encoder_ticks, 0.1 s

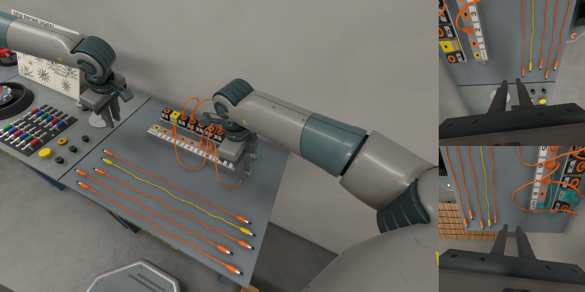R joints 102 36 -105 109 -90 93 -13, 580 -226 172, 3 -25 -97, 99 -9 6, 23. L joints 102 40 -104 114 -91 94 -12, 558 249 172, 3 25 -97, -100 -7 -5, 24. Torso joints 720. Base. Camera 263 -250 682, 58 20 -79, 42 -90 8
3205,2456,858,3289,1023,3106,1905,23,3203,2504,864,3347,1012,3115,1907,24,720,0,0,2048

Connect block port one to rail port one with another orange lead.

3200,2421,790,3343,993,3180,1968,23,3201,2460,792,3381,977,3181,1959,24,720,0,0,2048
